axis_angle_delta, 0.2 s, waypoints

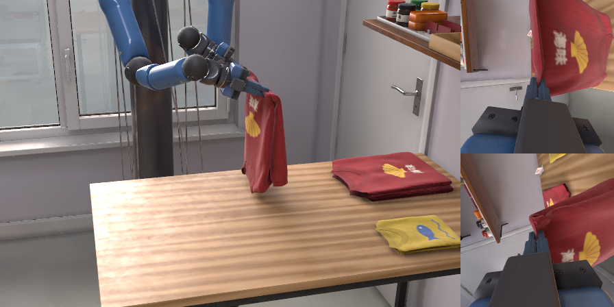R 619 103 370, 23 90 -38, -9 -36 -93, 6. L 435 138 369, 55 67 -50, -28 -42 -86, 6. Base. Camera 2223 -808 944, -82 41 -39, 44 90 1

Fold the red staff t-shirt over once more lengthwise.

right position: -0.1 -0.4 0.1; rotation: -0.05 -0.29 0.96 0.4; gripper: 0.4
left position: -0.2 -0.4 0.2; rotation: -0.28 0.52 -0.81 0.4; gripper: 0.4
base: -0.2 -1.5 0.0
